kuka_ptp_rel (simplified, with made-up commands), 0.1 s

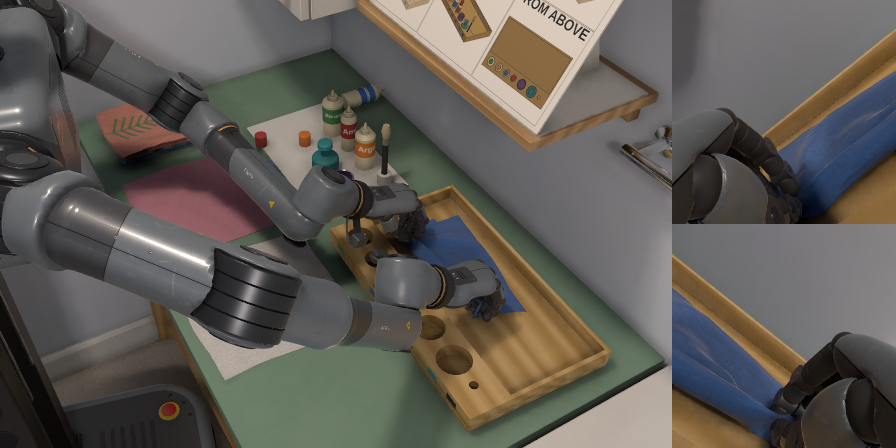R joints 74 59 -115 83 -18 -20 131, 688 -206 34, 29 6 -96, 94 20 29, 0, tips 18 47 120, 24 58 125, 6 57 124, -13 51 121. L joints 43 16 -67 78 -10 -75 89, 641 -23 35, 30 7 -95, -93 -19 -31, 0, tips 19 -45 121, 25 -60 123, 6 -50 126, -13 -49 121. Torso joints 642. Camera 261 -930 991, 19 70 -69, 96 -27 -1

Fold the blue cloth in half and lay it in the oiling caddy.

R: PTP_REL {A1 0.46, A2 -0.02, A3 -0.71, A4 0.28, A5 0.93, A6 0.17, A7 -0.39}
R: SET_index({index_x 0.0, index_y -1.1, index_z 0.1})
L: PTP_REL {A1 -0.29, A2 0.02, A3 0.05, A4 0.31, A5 0.18, A6 -0.18, A7 -0.13}
